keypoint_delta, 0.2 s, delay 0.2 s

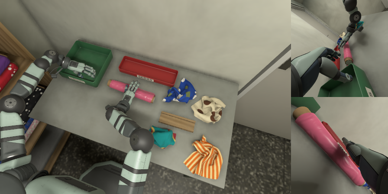R -94 940 436, 19 88 43, 34 -47 82, 25, tips 47 87 63, 23 121 81, 3 129 86, -14 122 82. L -338 840 511, 34 94 -5, -93 34 15, 70, tips 12 2 104, 18 -81 106, 3 -81 105, -11 -81 102. Base. Camera 957, -1 91 41, 100 1 0

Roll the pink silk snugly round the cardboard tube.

R489499470501499503498503496t500500499i500500500r500499501 L500500500504498499496501500t500500500i500500500m500500500r500500500 B529500501
